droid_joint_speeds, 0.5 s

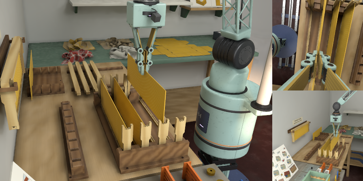R joints -18 8 128 1 44 102, 497 157 260, 0 1 -100, 100 10 0, 2. Torso joints 57. Base. Camera 743 1097 621, -21 -88 -42, -98 21 4

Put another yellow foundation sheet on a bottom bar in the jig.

[-0.03, 0.04, 0.04, -0.04, -0.08, 0.06, 1.00, 0.000, 0.000, 0.000, 0.000]
